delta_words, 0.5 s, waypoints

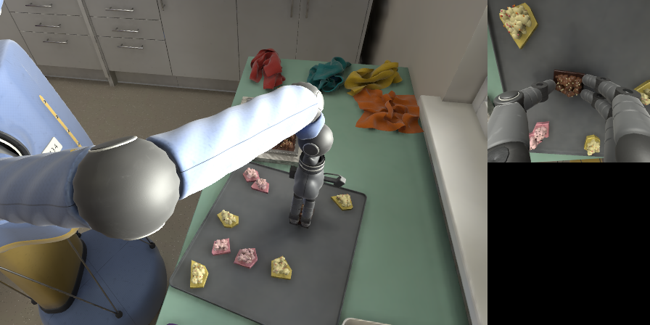R 142 793 567, 0 100 0, -35 0 -93, 47, tips 0 -36 176, 15 34 178, -15 34 178. Base. Camera 835, -2 73 69, 100 3 0

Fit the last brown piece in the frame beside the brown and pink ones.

R left 13 up 54 away 25 cw 15 close 15t500508498i500494499m500492498 B500500500
